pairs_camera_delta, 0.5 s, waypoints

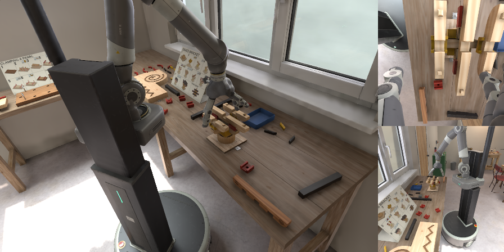R 143 -52 974, 16 78 60, 85 -42 32, 152, tips 0 -88 178, 30 116 164, 0 89 179, -30 119 162. Base. Camera 754, -11 -81 -58

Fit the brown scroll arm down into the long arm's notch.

position x=+2 y=+0 z=-9 rotation rx=+0.2 ry=+0.1 rz=-0.2 grip=-17 thumb thumb_x=+0 thumb_y=+7 thumb_z=-3 index index_x=+0 index_y=+9 index_z=-7 middle middle_x=+0 middle_y=-12 middle_z=+0 ring ring_x=+0 ring_y=+6 ring_z=-5 | base forward=+0 left=+0 turn_left=+0.0
